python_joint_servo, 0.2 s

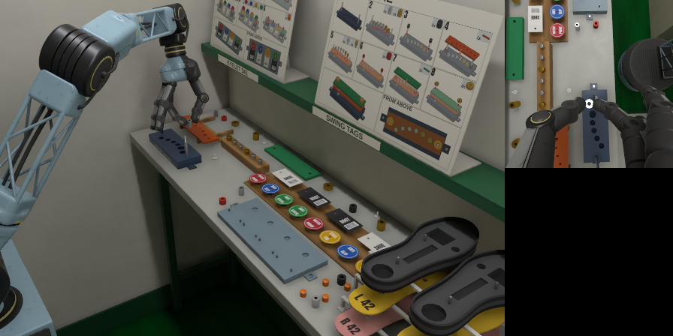R joints 3 34 46 75 -37 96 -130, 713 217 148, -4 -34 -94, -99 14 -1, 10, tips 0 -17 176, 30 99 175, 0 16 178, -30 99 175. Torso joints 257. Base. Camera 68 -1015 783, 50 70 -51, 81 -58 -1
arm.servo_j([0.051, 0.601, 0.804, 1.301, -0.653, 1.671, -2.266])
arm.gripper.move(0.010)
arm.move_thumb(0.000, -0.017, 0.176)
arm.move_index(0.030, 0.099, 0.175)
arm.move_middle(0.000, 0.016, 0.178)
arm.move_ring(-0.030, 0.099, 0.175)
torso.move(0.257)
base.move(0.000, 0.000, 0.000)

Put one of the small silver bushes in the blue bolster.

arm.servo_j([0.007, 0.640, 0.810, 1.323, -0.631, 1.592, -2.192])
arm.gripper.move(0.000)
arm.move_thumb(0.000, -0.012, 0.173)
arm.move_middle(0.000, 0.008, 0.174)
